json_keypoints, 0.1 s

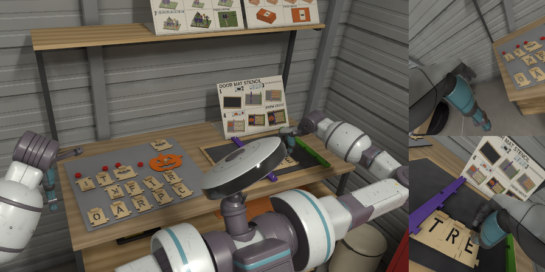R 652 -601 63, 0 -1 -100, 100 0 0, 21, tips 21 37 153, 30 78 155, 6 80 154. L 455 476 303, 0 1 -100, -97 -26 0, 119, tips 21 14 152, 30 -130 154, 6 -130 154. Base. Camera -449 439 1021, 75 -40 -53, -44 -90 6
{"right": {"points": [652.7, -599.5, 183.5, 631.4, -600.5, 63.6, 672.9, -600.7, 63.4], "thumb": [20.9, 37.1, 153.4], "index": [29.9, 78.4, 154.6], "middle": [5.8, 79.5, 154.5]}, "left": {"points": [455.1, 474.6, 423.4, 387.8, 457.7, 303.3, 522.2, 493.5, 303.5], "thumb": [21.4, 13.5, 151.9], "index": [29.9, -129.6, 153.6], "middle": [5.8, -130.1, 154.5]}, "base": [0.0, 0.0, 0.000]}

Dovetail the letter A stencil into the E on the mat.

{"right": {"points": [652.2, -566.5, 202.5, 629.9, -567.8, 82.6, 673.2, -567.9, 82.4], "thumb": [21.0, 36.0, 152.8], "index": [29.9, 79.6, 154.0], "middle": [5.8, 79.7, 154.4]}, "left": {"points": [455.1, 475.0, 423.3, 387.8, 458.1, 303.1, 522.2, 493.9, 303.4]}, "base": [0.0, 0.1, 0.000]}
